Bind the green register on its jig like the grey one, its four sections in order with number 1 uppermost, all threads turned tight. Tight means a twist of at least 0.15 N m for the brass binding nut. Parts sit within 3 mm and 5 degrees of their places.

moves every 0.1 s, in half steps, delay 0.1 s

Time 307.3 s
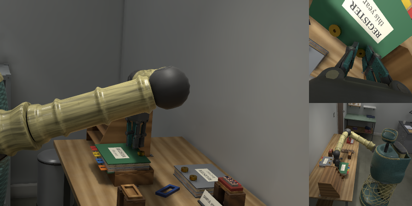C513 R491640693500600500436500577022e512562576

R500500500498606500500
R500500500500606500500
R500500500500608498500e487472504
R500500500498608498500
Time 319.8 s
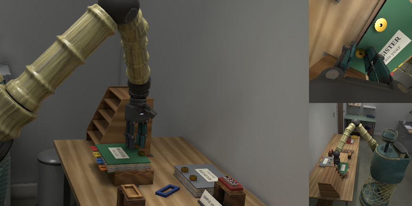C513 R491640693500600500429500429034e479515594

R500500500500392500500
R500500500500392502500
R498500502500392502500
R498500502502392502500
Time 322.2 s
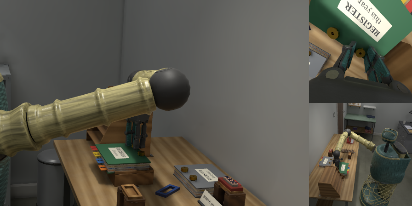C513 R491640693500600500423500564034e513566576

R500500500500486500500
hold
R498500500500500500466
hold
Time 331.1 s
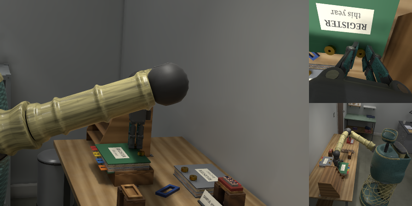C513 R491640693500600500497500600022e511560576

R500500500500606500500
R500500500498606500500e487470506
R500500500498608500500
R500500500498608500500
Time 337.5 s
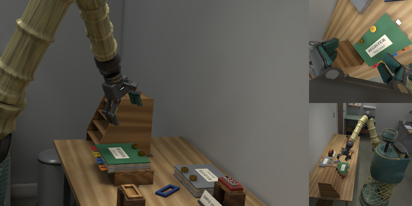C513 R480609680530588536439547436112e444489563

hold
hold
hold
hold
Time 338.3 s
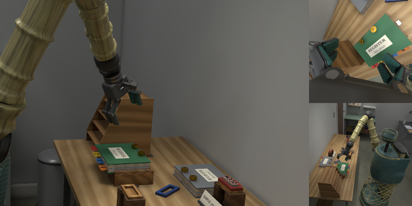C513 R480609680530588536439547436112e444489563

hold
hold
hold
hold
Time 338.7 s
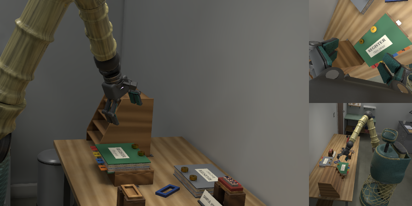C513 R480609680530588536439547436112e444489563

done
